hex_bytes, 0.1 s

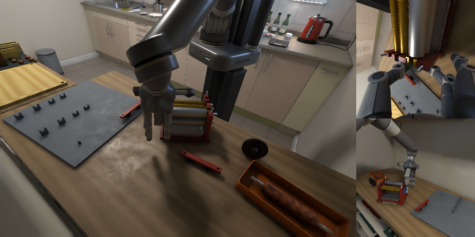R -39 366 473, 0 85 53, 0 53 -85, 30, tips 0 -27 175, 30 95 176, 0 26 177, -30 99 175. Base. Camera 480, 4 65 76, 100 -7 0

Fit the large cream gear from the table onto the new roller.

800800800800800800E688007B282F80080080080086F84F800800800800800800
